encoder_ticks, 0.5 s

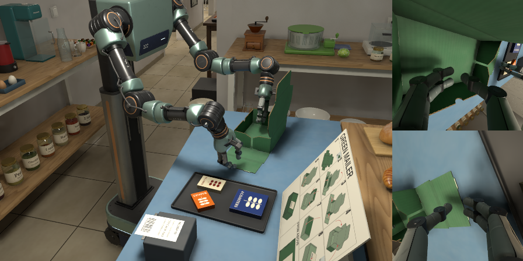R joints 31 16 70 37 -90 108, 620 -277 43, 22 38 -90, -31 -85 -43, 20, tips 0 -19 146, 12 18 147, -12 18 146. L joints 39 -11 61 24 -92 105, 621 12 76, 6 -55 -83, 8 -83 55, 12, tips 0 14 144, 12 -15 145, -12 -14 145. Torso joints 764. Base. Camera 979 -1244 734, -41 77 -48, 89 46 -3
2397,2231,2844,2473,1025,3276,20,0,-19,146,12,18,147,-12,18,146,2491,1922,2740,2322,999,3238,12,0,14,144,12,-15,145,-12,-14,145,764,0,0,2048

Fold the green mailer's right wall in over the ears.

2398,2230,2844,2469,1024,3277,20,0,-19,145,12,18,147,-12,18,146,2487,1911,2688,2316,1053,3222,20,0,19,146,12,-18,147,-12,-18,147,764,0,0,2048
